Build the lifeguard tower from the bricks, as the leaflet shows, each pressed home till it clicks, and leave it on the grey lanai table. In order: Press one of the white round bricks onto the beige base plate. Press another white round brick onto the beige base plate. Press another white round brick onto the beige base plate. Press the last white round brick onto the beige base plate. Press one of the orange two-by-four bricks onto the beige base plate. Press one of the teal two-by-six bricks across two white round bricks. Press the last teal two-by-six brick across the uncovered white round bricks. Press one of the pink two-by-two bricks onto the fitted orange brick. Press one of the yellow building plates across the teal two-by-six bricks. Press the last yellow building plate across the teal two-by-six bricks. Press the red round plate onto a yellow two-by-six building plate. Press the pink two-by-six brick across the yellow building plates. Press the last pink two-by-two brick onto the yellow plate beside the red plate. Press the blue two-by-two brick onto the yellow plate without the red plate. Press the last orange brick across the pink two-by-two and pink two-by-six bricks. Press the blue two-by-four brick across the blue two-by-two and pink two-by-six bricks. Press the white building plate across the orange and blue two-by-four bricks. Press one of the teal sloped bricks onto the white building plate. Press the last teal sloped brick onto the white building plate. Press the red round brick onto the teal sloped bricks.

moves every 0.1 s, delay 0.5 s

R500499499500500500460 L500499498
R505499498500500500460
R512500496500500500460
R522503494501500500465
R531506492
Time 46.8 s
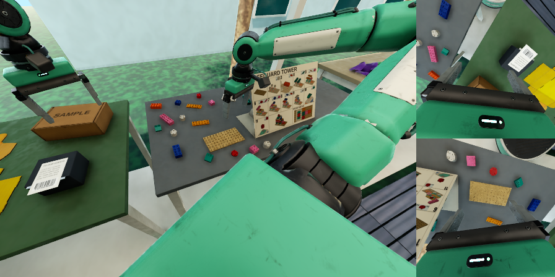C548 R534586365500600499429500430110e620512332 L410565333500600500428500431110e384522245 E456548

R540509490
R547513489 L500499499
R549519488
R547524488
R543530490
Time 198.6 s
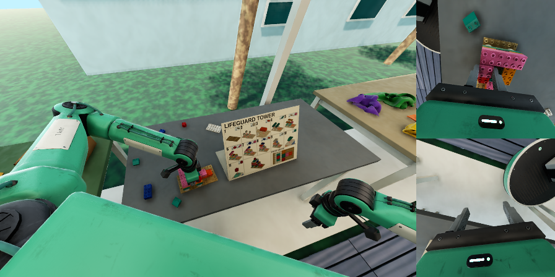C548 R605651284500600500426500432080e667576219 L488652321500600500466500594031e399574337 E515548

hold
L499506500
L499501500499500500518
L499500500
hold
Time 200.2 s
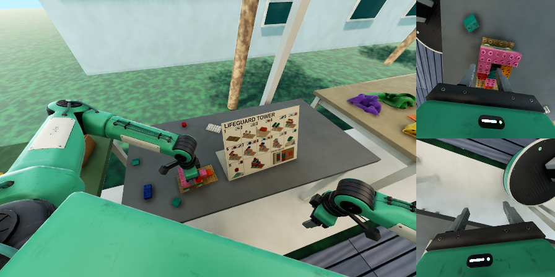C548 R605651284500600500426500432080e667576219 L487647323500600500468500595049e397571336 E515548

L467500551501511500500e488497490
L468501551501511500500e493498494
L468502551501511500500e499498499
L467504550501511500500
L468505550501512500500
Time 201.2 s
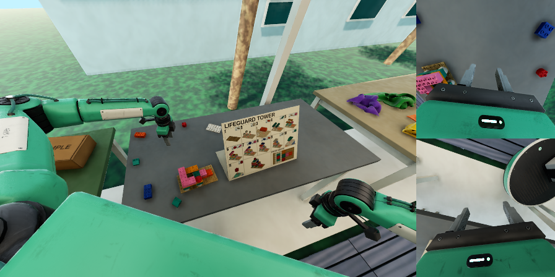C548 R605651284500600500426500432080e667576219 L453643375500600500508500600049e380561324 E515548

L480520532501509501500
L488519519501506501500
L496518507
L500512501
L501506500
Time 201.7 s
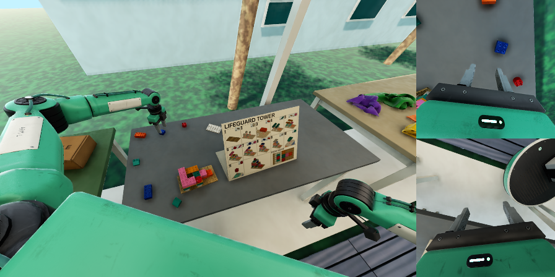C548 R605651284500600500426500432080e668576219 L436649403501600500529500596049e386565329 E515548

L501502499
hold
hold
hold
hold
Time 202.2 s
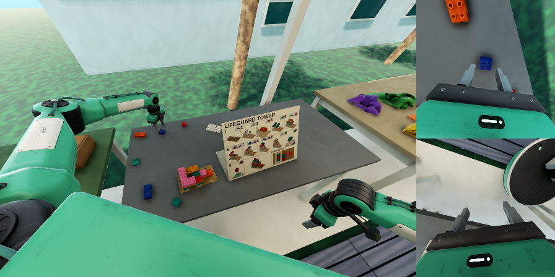C548 R605651284500600500426500432080e667576218 L430658413500600500538500592049e393570333 E515548

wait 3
L500506498500497500500
L499514497500494500500
L498515498500495500500
L499510499
L500506499
L500503499
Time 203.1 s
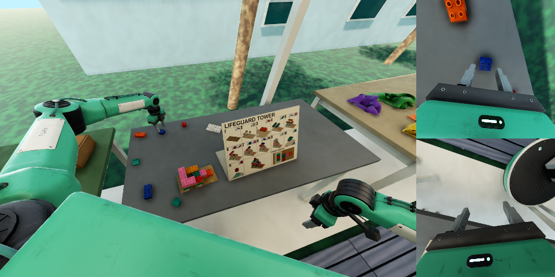C548 R605651284500600500426500432080e667576218 L430659413500600500538500592049e393570333 E515548

hold
hold
L500499499500500500460
L500499499500500500460
L500499499500500500460
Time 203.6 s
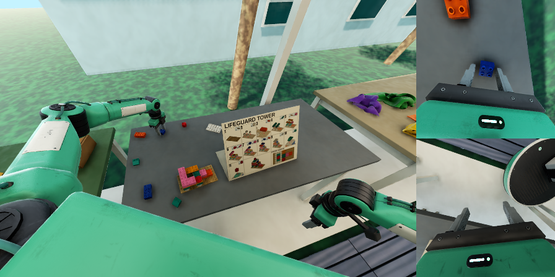C548 R605651284500600500426500432080e667576218 L430666412500600500532500595049e394574333 E515548

L500498499500500500469
hold
hold
L499499499
hold
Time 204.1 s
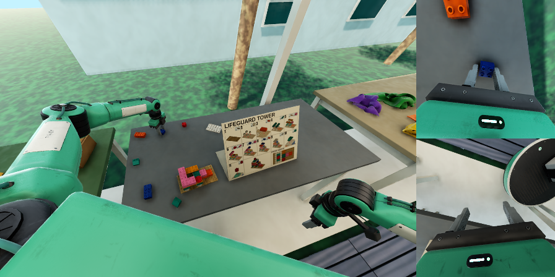C548 R605651284500600500426500432080e667576218 L430666412500600500532500595031e394574334 E515548

hold
L500491499
L500481498500501500500e497489500
L502471496500504500500e493484497
L506466491500509500500e490485495
L512469482500519500500e487485492
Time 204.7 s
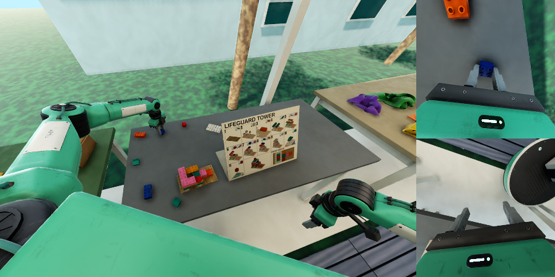C548 R605651284500600500426500432080e667576218 L429666412500600500532500595031e394574334 E515548

L519474473500528500500e487487492
L523480467500531500500e489490493
L524484465500531500500
L525488464500531500500
L525489464499531500500
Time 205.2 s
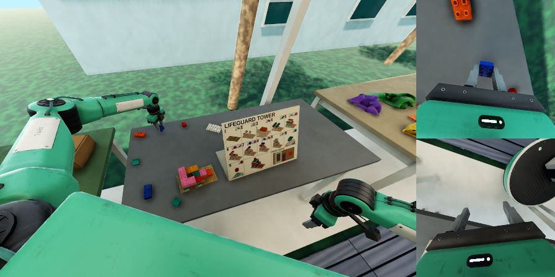C548 R605651284500600500426500432080e667576218 L431655410500600500539500592031e390568332 E515548

L525490464499531500500
L525492464500531500500e497494498
L525493463500531500500
L526494463499530500500
L526496464499530500500
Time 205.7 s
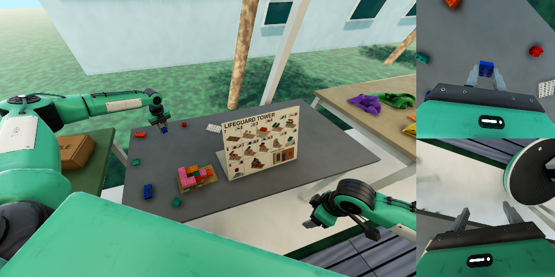C548 R605651284500600500426500432080e667576218 L442645396500600501579499562031e383562327 E515548

L526497464500531500500
L525497463500531500500
L525498463500531500500e509496508
L525499463500531500500
L526500465500531500500
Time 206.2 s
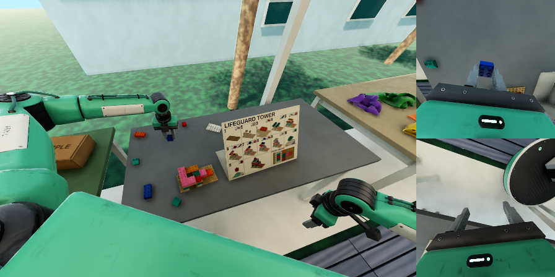C548 R605650284500600500426500432080e667576218 L456640376500600501600500507031e381560325 E515548

L525502465499532500500
L524504466499532500500
L520506470500529500500
L516509476500525500500
L510513485500516499500
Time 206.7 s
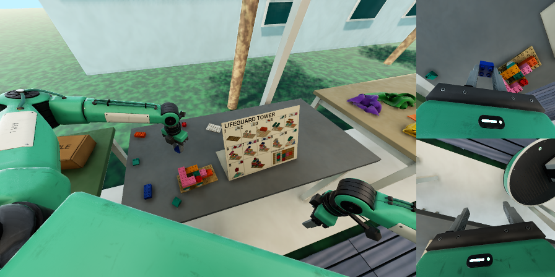C548 R605651284500600500426500432080e667576219 L471639354500600501583501444031e385559329 E515548

L504517493500507499500
L500515498e505506502
L499510499e504501502
L500504499500500500500e502502501
L500501499e501501501
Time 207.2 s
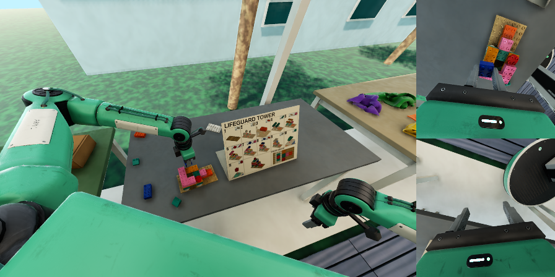C548 R605651284500600500426500432080e667576219 L483642338499600500540501408031e394562335 E515548

hold
hold
L499499500
hold
hold
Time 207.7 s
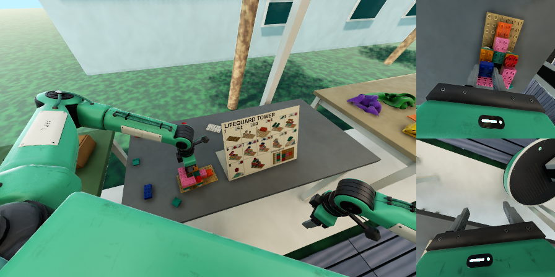C548 R605651284500600500426500432080e667576219 L485649336500600500534500406031e396565336 E515548

hold
hold
hold
L499500499
hold
hold
L499499499
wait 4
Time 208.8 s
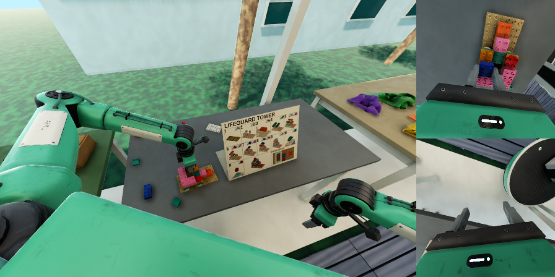C548 R605651284500600500426500432080e667576218 L485649336500600500534500406031e397564337 E515548

hold
L496501500
L493503500
L494503499
L497502499
L498502499
L498503499
L498504498
L497504498
L498507498
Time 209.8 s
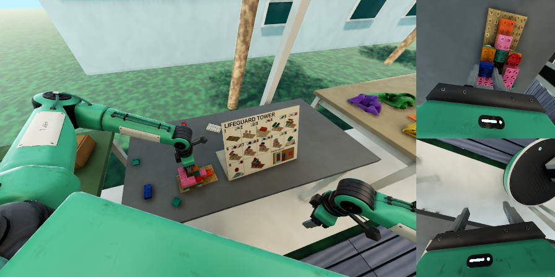C548 R605651284500600500426500432080e667576219 L483650336500600500534500406031e395565335 E515548

L498511498
L498514498
L498516499
hold
L498516498
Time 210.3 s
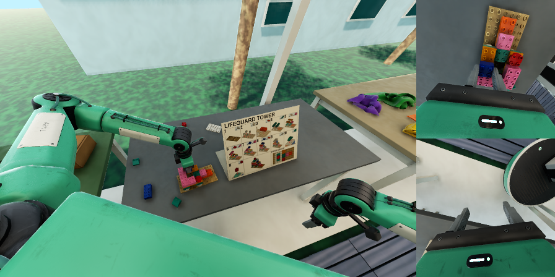C548 R605651284500600500426500432080e667576219 L482652336500600500534500406031e394565335 E515548

hold
hold
hold
hold
hold
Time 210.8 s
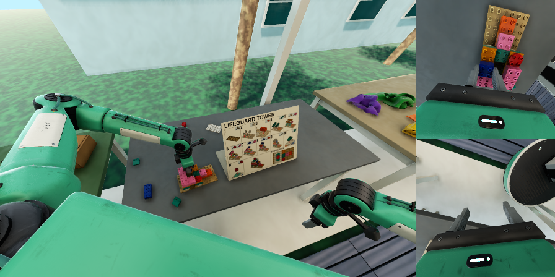C548 R605651285500600500426500432080e667576219 L482653337500600500534500406031e395566336 E515548

L498505499
L498501499500500500518
L498500499
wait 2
L500497499
L500490499
L499483500500499500500
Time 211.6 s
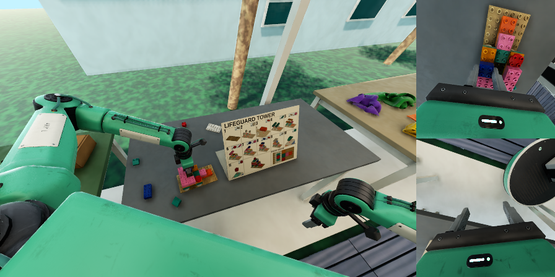C548 R605651285500600500426500432080e667576219 L482653336500600501534501406041e394566335 E515548

L493479504500492500500
L485480510500484500500
L477484518500477499500
L469490524500472500500
L465494527499469500500
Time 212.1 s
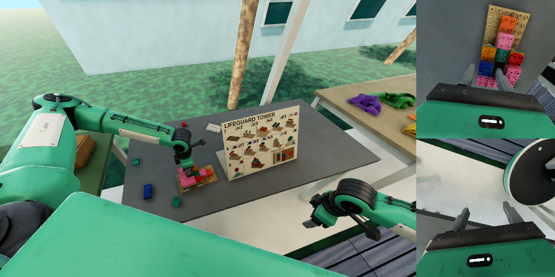C548 R605651284500600500426500432080e667576218 L482651336500600501534501406049e394565335 E515548

L465496528500469500500e478496481
L464498528500470500500e482495483
L464498528500470500500
L464499528500471500500
L464500528500471500500
